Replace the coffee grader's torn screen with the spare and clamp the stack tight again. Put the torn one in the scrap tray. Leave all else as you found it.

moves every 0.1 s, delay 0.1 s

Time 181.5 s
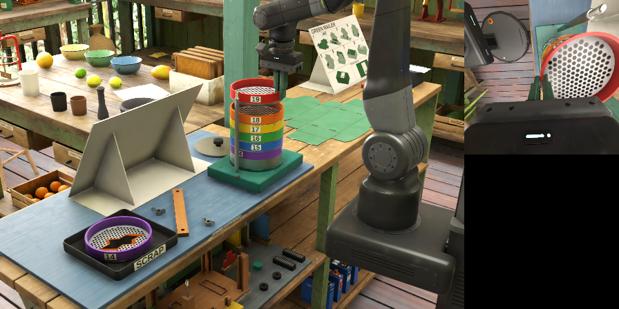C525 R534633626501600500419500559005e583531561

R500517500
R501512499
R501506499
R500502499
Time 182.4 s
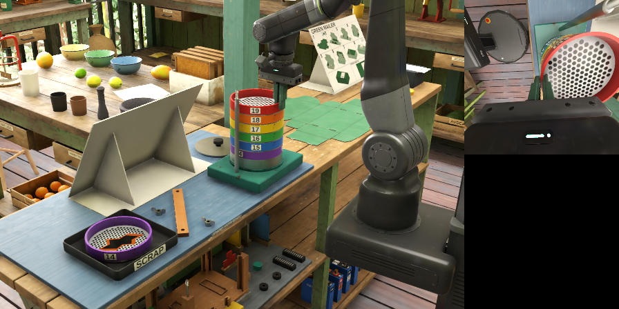C525 R534641627500600500419500559005e580532563

hold
R501500499500500500520
hold
hold
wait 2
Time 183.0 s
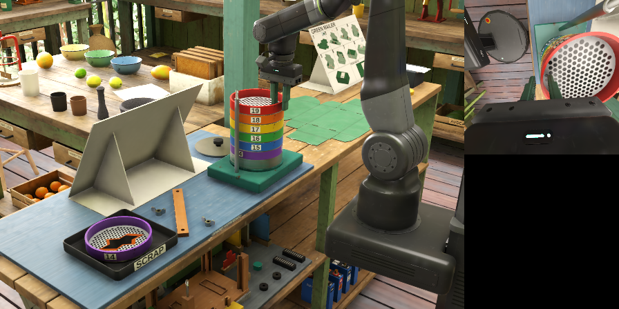C525 R534641626500600500419500559025e579532563

hold
R500494499
R500488499
R501482499
R499479501
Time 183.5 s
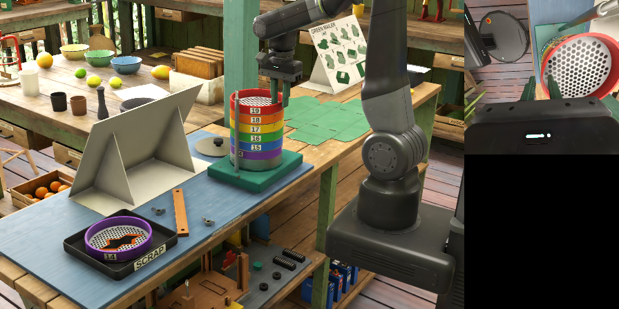C525 R534637626500600500419500559025e581532562

R492479511500503500500
R483481523500505500532
R476485532500508500500
R472489538500510500500
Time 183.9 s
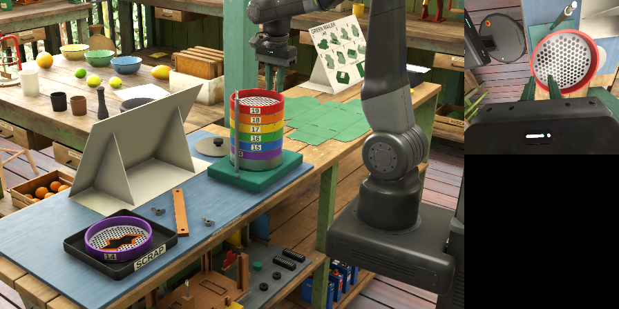C525 R529628633500600500422500563025e580532564

R470493542500511500500
R469497543500511500500
R469502542500511500500
R469507541501512501500
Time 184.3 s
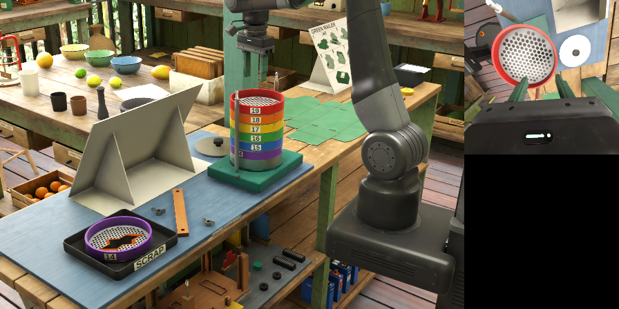C525 R515626652501600499434501575057e566538578

R471514538501512501500
R473520535501511500500
R476527531500511500500
R478533527500511501500
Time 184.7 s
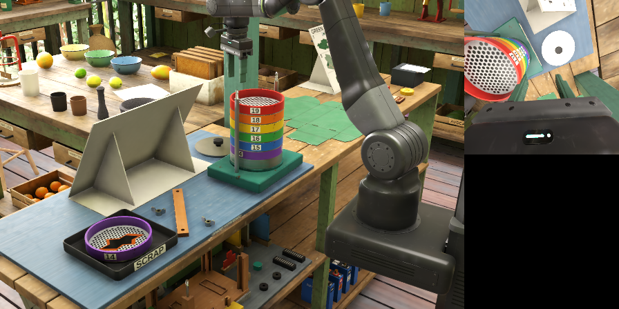C525 R502633669501600500449501586057e553549593

R481538523501511501500
R484542518501511500500
R487543514501511500500
R489543511501511501500
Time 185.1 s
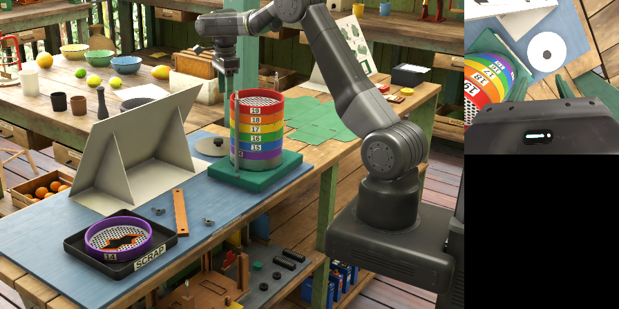C525 R494651679501600499464501593057e542562604

R491541508501511501500
R494539505500511500500
R496534503500509500500
R498528502501506501500
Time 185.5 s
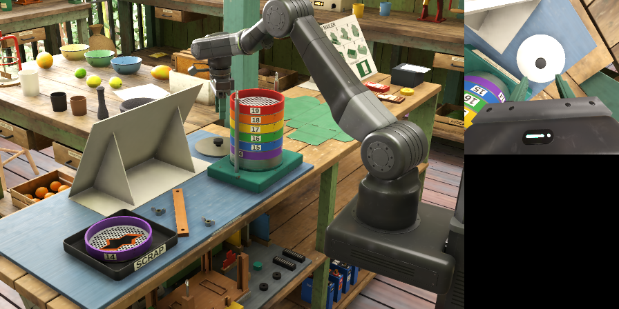C525 R490670683501600499480501598057e536572611

R500520500
R500515499
R500510499500500500500
R500506498
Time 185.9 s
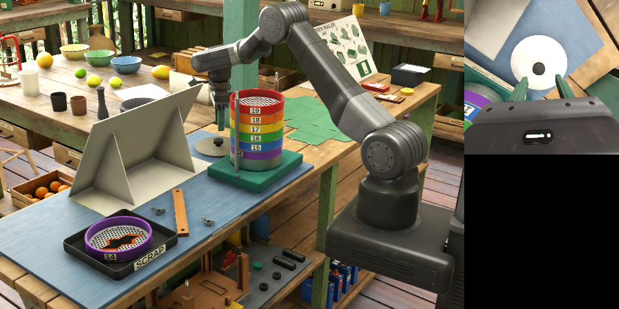C525 R489679683500600500484500599057e534577613

hold
R501499499
hold
hold
